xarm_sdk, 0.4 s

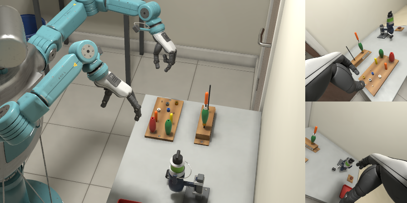R 567 3 326, 0 0 -100, 100 0 0, 96, tips 15 -12 123, 21 106 124, 4 106 125. L 524 442 168, -5 -28 -96, -99 12 1, 12, tips 16 -27 124, 16 -63 125, 7 -43 74. Camera 1115 -1017 1374, -30 69 -66, 91 40 1
right.set_servo_cartesian([567.0, 3.0, 325.6, 180.0, 0.0, 90.0])
right.set_gripper_position(850)
right.move_thumb(15.0, -12.0, 123.1)
right.move_index(21.2, 105.6, 124.3)
right.move_middle(4.0, 106.3, 125.3)
left.set_servo_cartesian([524.4, 442.5, 167.7, 179.2, -16.4, -96.4])
left.set_gripper_position(105)
left.move_thumb(15.6, -26.6, 123.9)
left.move_index(15.6, -63.5, 124.7)
left.move_middle(6.7, -43.5, 73.8)

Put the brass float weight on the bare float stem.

right.set_servo_cartesian([567.2, 2.9, 325.4, 180.0, 0.0, 90.0])
left.set_servo_cartesian([577.1, 450.0, 102.1, 179.5, -22.9, -99.2])
left.set_gripper_position(77)
left.move_thumb(15.1, -27.2, 124.9)
left.move_index(14.7, -65.8, 125.5)
left.move_middle(5.7, -43.5, 73.8)
